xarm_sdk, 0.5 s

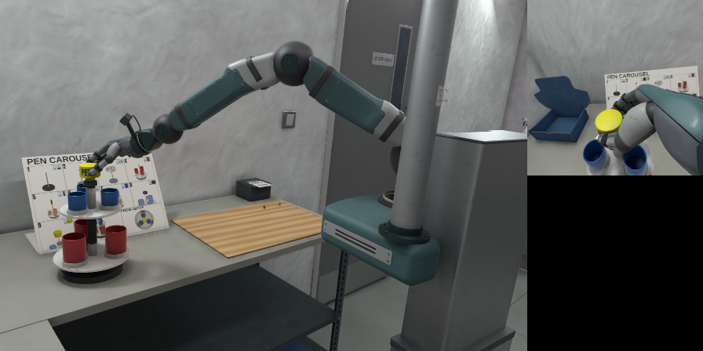R 634 549 288, 6 76 -64, 100 -8 0, 42, tips 17 18 124, 22 74 125, 5 75 125. Camera -502 788 564, 80 -55 -24, -55 -83 7
arm.set_servo_cartesian([634.2, 549.3, 288.0, 179.9, -49.9, 85.7])
arm.set_gripper_position(371)
arm.move_thumb(17.1, 17.7, 124.2)
arm.move_index(22.4, 74.5, 125.2)
arm.move_middle(4.6, 74.8, 125.0)

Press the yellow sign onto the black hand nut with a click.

arm.set_servo_cartesian([634.7, 550.1, 281.6, 181.4, -49.0, 84.6])
arm.set_gripper_position(242)
arm.move_thumb(19.3, 58.8, 110.2)
arm.move_index(20.3, 47.6, 117.1)
arm.move_middle(4.0, 60.7, 121.2)
